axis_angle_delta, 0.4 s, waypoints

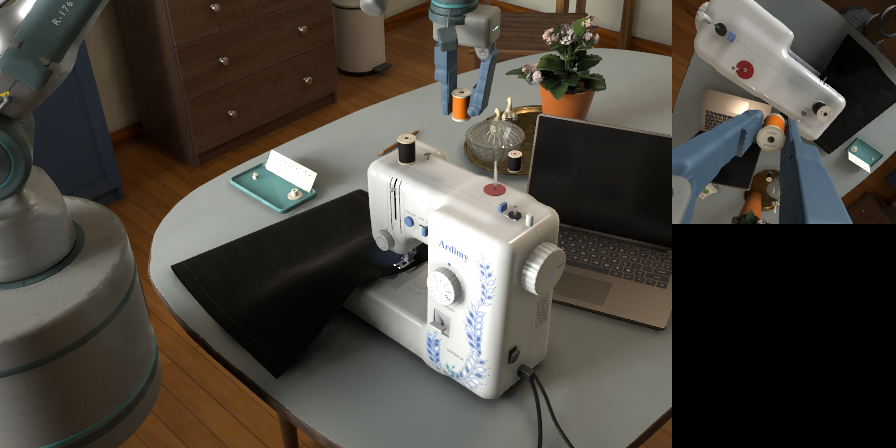R 578 -338 1133, 0 1 -100, -21 98 1, 27. Base. Camera -312 -979 1683, 58 59 -57, 68 -73 -7

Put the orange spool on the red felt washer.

position: -1.3 -8.0 -0.2; rotation: -0.90 0.20 -0.39 0.3; gripper: 2.0
base: 0.0 0.0 0.0
